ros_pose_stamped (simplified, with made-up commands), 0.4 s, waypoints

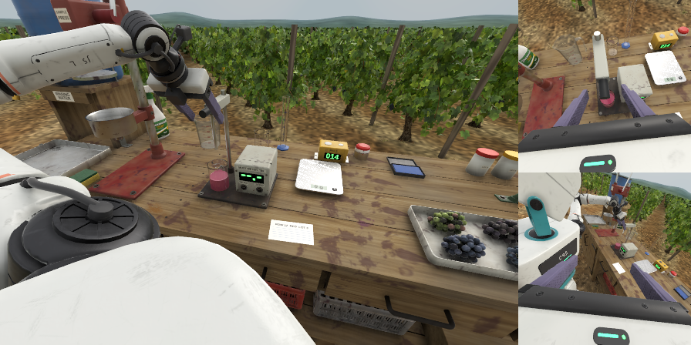R 331 -72 472, -22 87 -44, 95 29 9, 128. L 289 672 288, 46 45 -77, 71 -70 0, 79. Camera 115 76 498, 42 72 -55, 86 -51 0
right_pose: {position: {x: 0.3305, y: -0.0723, z: 0.4723}, orientation: {x: -0.487, y: -0.694, z: -0.345, w: 0.403}}
right_gripper: {position: 0.1280}
left_pose: {position: {x: 0.2893, y: 0.6717, z: 0.2877}, orientation: {x: -0.867, y: -0.362, z: -0.317, w: 0.130}}
left_gripper: {position: 0.0789}

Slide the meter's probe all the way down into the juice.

right_pose: {position: {x: 0.3304, y: -0.0721, z: 0.4725}, orientation: {x: -0.487, y: -0.694, z: -0.344, w: 0.403}}
left_pose: {position: {x: 0.2904, y: 0.6731, z: 0.2958}, orientation: {x: -0.866, y: -0.362, z: -0.320, w: 0.131}}
left_gripper: {position: 0.0238}
